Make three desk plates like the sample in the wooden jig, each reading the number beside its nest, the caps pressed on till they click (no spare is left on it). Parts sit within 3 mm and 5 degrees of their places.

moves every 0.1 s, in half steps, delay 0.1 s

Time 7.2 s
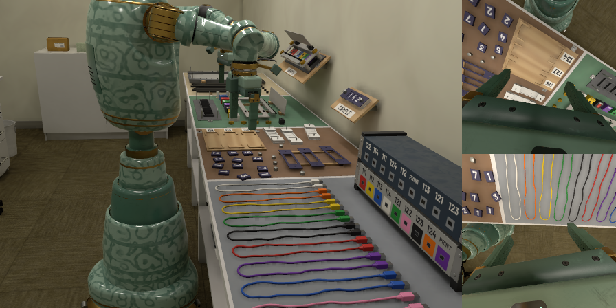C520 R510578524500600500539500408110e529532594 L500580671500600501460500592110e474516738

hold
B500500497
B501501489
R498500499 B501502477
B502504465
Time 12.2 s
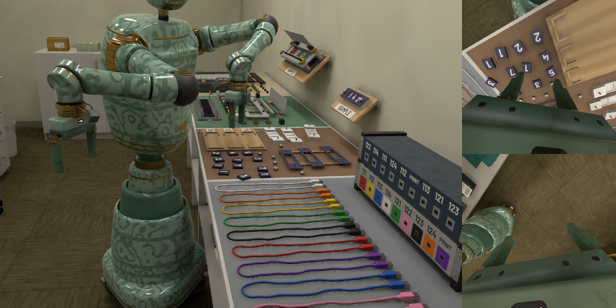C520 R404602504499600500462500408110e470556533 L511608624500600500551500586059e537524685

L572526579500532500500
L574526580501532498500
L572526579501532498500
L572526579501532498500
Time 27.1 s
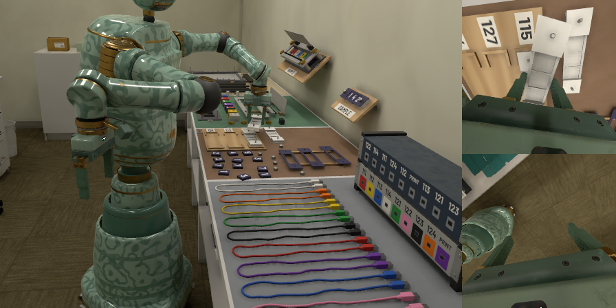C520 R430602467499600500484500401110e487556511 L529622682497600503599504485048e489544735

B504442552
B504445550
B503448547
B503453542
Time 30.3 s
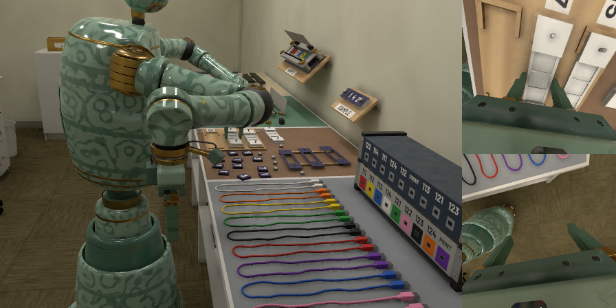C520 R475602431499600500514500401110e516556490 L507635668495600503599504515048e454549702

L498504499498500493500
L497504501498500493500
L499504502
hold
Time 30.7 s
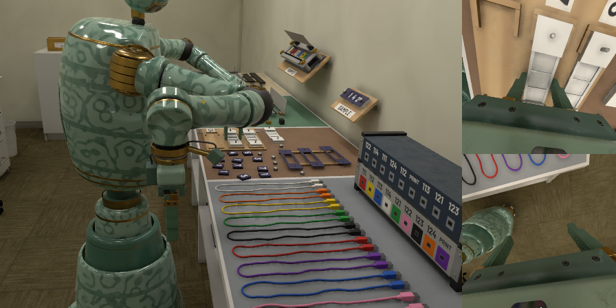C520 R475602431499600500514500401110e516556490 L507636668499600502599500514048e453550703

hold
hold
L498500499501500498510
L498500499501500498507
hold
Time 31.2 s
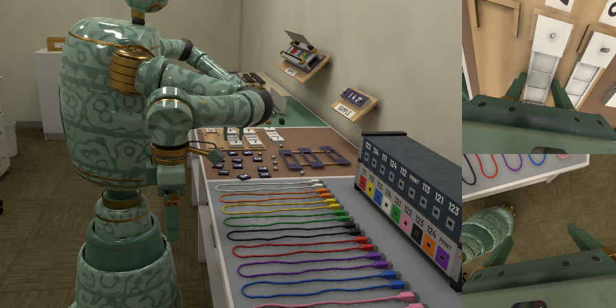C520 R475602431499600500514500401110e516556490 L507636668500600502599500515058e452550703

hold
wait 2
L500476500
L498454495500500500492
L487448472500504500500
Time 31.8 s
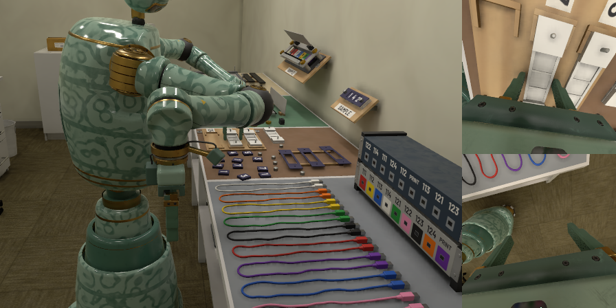C520 R475602431499600500514500401110e516556490 L507635668500600502599499515055e452549703

L475458443499506502500
L468474421499510502500
L464488409499512502500e538494485
L462498404499512502500e549498478
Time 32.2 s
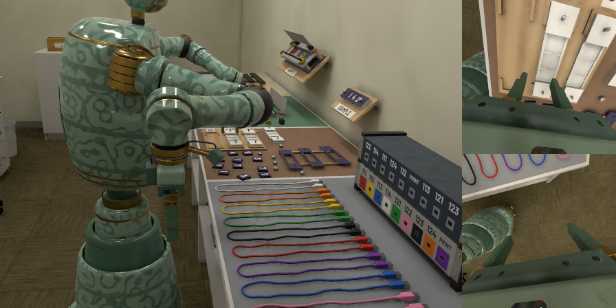C520 R475602431499600500514500401110e516556490 L502626657500600502599500510047e453546703

L461504406499512502500e555504474
L464510411499512502500
L468512421498512499500
L474514439498510499500
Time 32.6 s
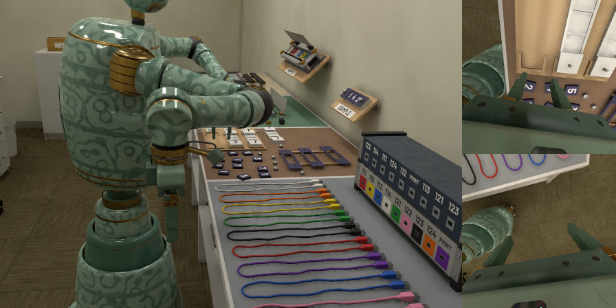C520 R475602431499600500515500401110e516556490 L494627637500600502600500501047e464547697

L480516456497506501500
L490510477
hold
hold
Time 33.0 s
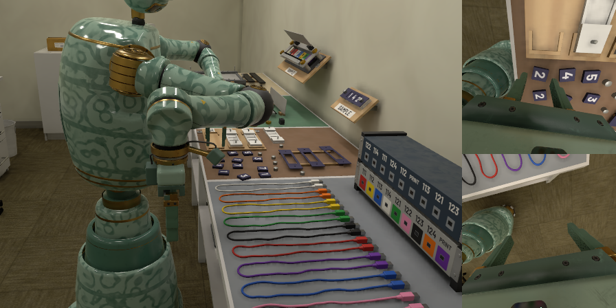C520 R475602431499600500514500401110e516556490 L490629627499600501600501496047e471550692

hold
hold
L501514503
L503530503501500498500
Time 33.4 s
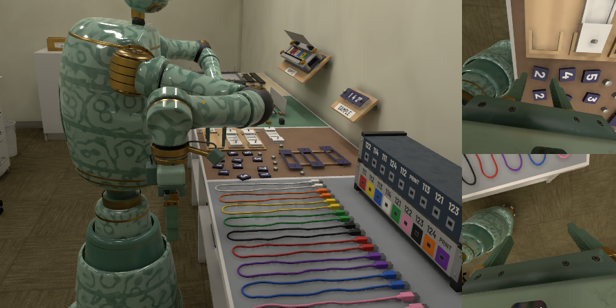C520 R475602431499600500514500401110e516556490 L490629627499600500600501496047e471550692

L503534503
L502528501
L500520500
L500512500
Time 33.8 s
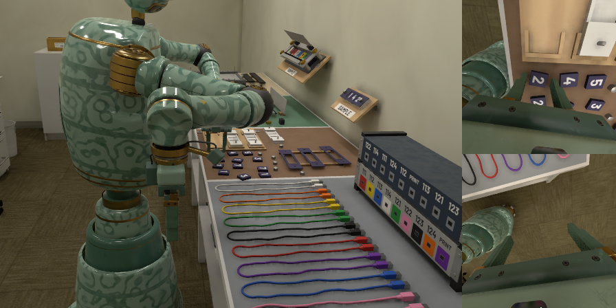C520 R475602431499600500514500401110e516556490 L491636628500600501600500496047e471554692

hold
L500500500
L500500500500500500480
hold
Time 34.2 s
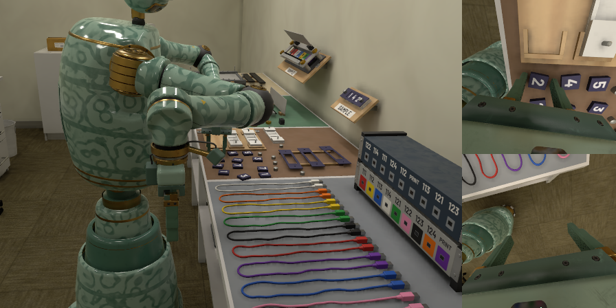C520 R475602431499600500514500401110e516556490 L491638628500600501600500496047e471555691

hold
hold
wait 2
L500476504
L502454511
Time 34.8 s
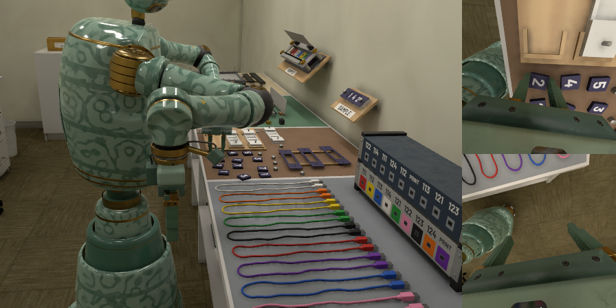C520 R475602431499600500514500401110e516556490 L491637628500600501600500496035e471555691

L509444531502496501500
L518446554503492503500
L528462577503488503500
L533482592503488503500
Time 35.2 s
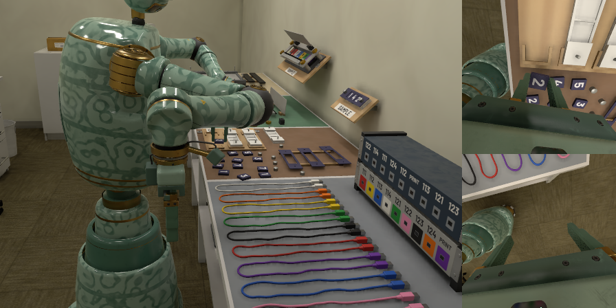C520 R475602431499600500514500401110e516556490 L494626636499600502600501500035e466548696

L535496599503488503500
L535504597504488501500
L534514590504488501500
L529520582504490501500
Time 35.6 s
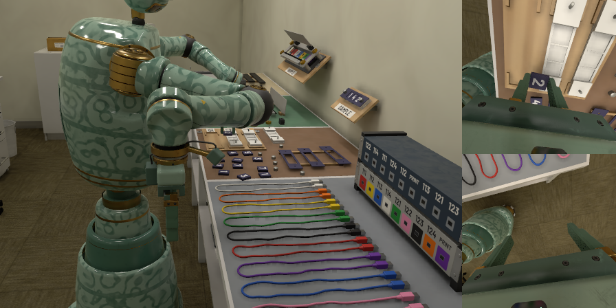C520 R475602431499600500514500401110e516556490 L502626657496600503599503509035e456546702

L521524562504492501500
L514522542
L507512520503498499500
L502504507
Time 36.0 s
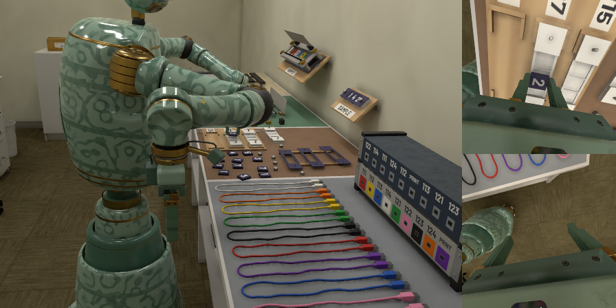C520 R475602431499600500514500401110e516556490 L506630669495600505599504514035e453547703

hold
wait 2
L501506498
L501514498
L500514500
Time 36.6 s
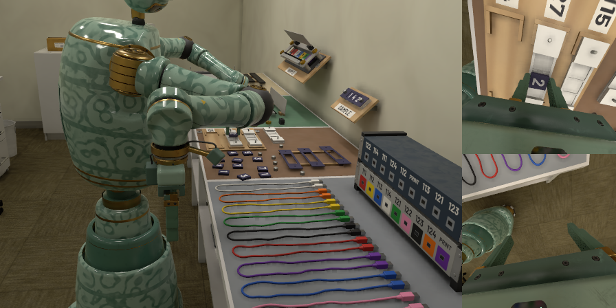C520 R475602431499600500514500401110e516556490 L506631669495600505599504515035e453548703

L500510500e508498497
L501506498
L503502499
L501504498495500496500
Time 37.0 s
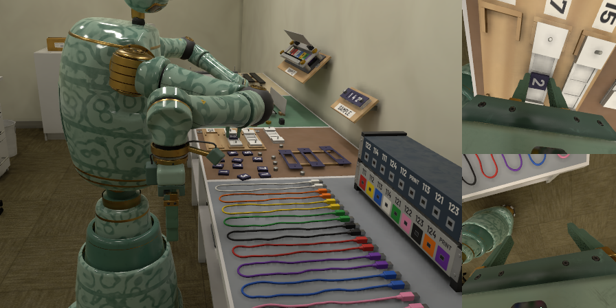C520 R475602431499600500514500401110e516556490 L507634669495600505599504515035e454548702

L498504499493500491500
L499502502495500492500
L499502502
hold
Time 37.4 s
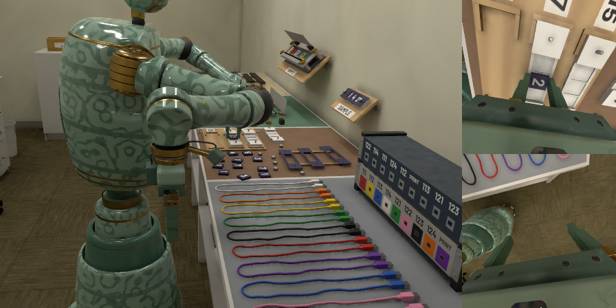C520 R475602431499600500515500401110e516556490 L507634669500600502599500515035e452549703

hold
L498500499500500500510
L498500499500500500508
hold
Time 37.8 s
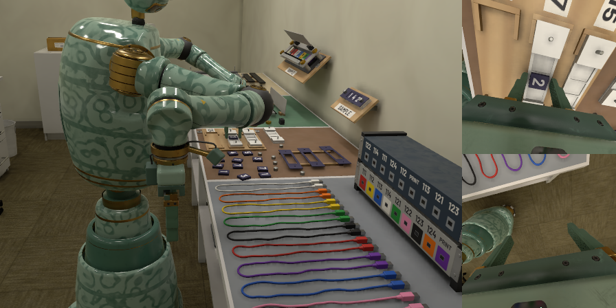C520 R475602431499600500514500401110e516556490 L507634669500600501599500515044e451549703

L500500500
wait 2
L500478494
L500458483500500500504
L501456453
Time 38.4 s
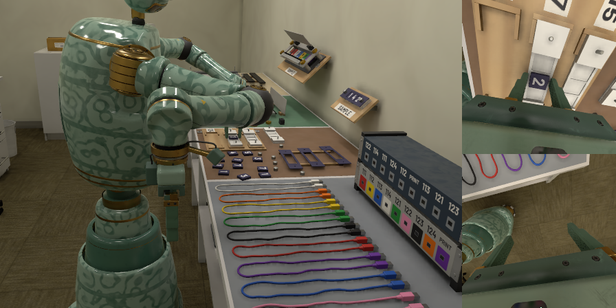C520 R475602431499600500514500401110e516556490 L507633669500600501599500514043e451548703

L503466424500502500500
L507478404500504500500
L508490396499504502500
L507498393499504502500
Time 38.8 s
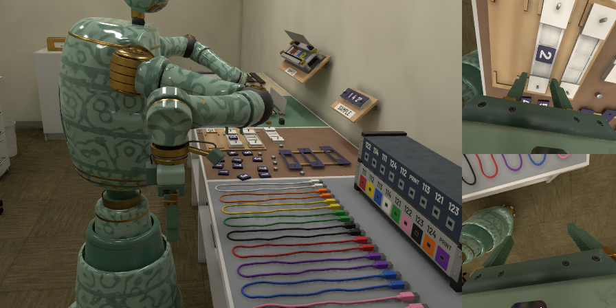C520 R475602431499600500514500401110e516556490 L508626654500600502599500513047e458546701

L505500393500504500500e577496450
L505500393498504499500e575496443
L508500391498504499500
L508502391498504499500
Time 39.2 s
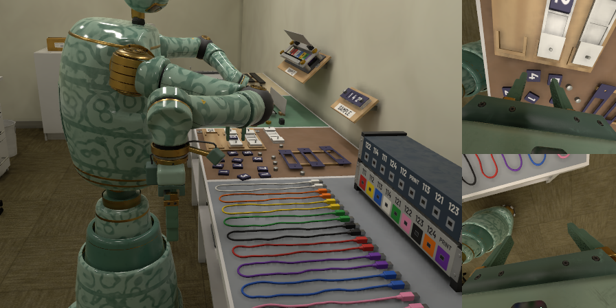C520 R475602431499600500515500401110e516556490 L509626631500600501599500510047e475546689

L507502393498504499500
L505506399
L504512412500504500500
L502516432
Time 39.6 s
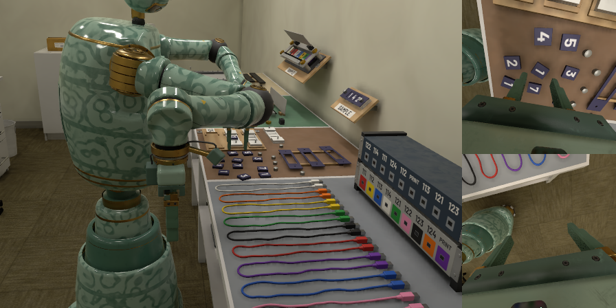C520 R475602431499600500514500401110e516556490 L511626608500600501600500508047e490547673

L502516451498502499500
L501510475
hold
hold
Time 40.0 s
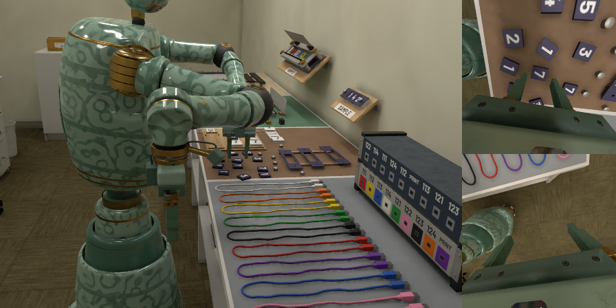C520 R475602431499600500515500401110e516556490 L511630597500600501600500506047e495550663

L499498502
hold
hold
hold
L499514502
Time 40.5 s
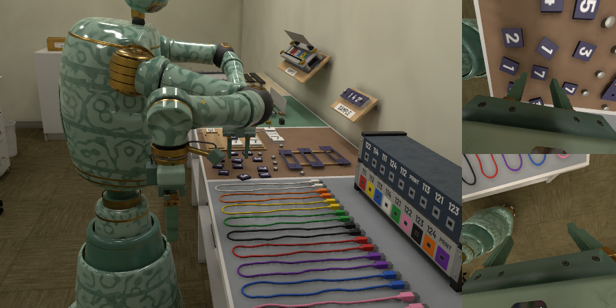C520 R475602431499600500514500401110e516556490 L511630597500600501600500506047e495550663

L499528502
L500534500
L498530499
L498520499
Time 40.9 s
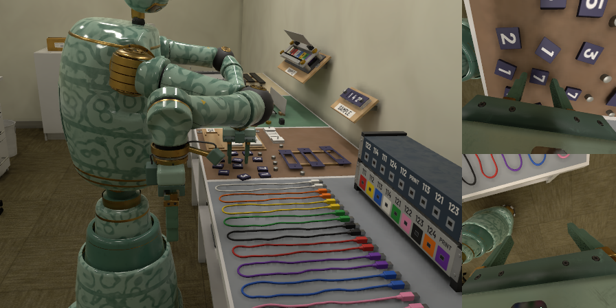C520 R475602431499600500514500401110e516556490 L511635597500600501600500506047e494553662

L500510500
L500504500
hold
hold
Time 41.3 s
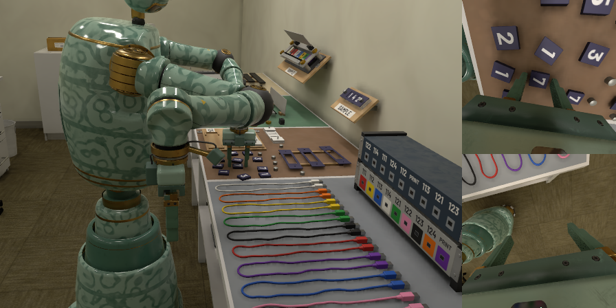C520 R475602431499600500514500401110e516556490 L511638597500600501600500506047e494555662

L498498499500500500480
hold
hold
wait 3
L500480504
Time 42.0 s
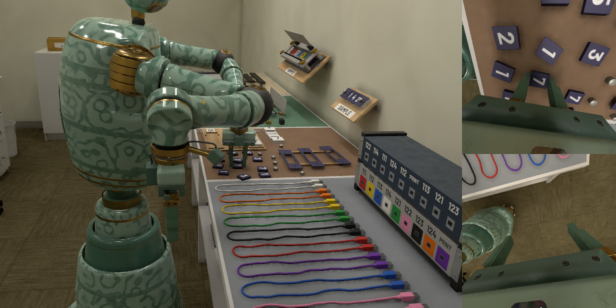C520 R475602431499600500514500401110e516556490 L511638597500600501600500506035e494555662

L499458513
L497444531502498501500
L493444551
L495458573501496503500
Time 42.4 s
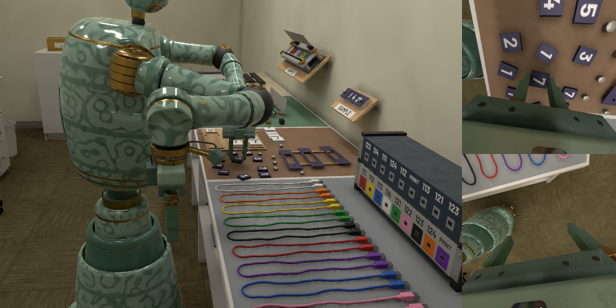C520 R475602430499600500515500401110e516556490 L511630600500600501600500507035e493550666

L495478590503496503500
L492492598503496503500
L492498600503496503500
L494500599503496503500
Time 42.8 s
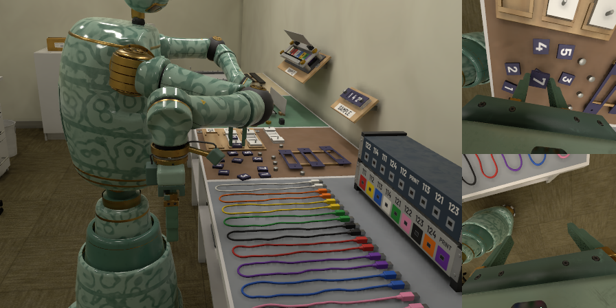C520 R475602431499600500514500401110e516556490 L510624618499600502600501509035e484545680

L494502599503496503500
L494504599
L494508599504496501500
L493514591504496501500
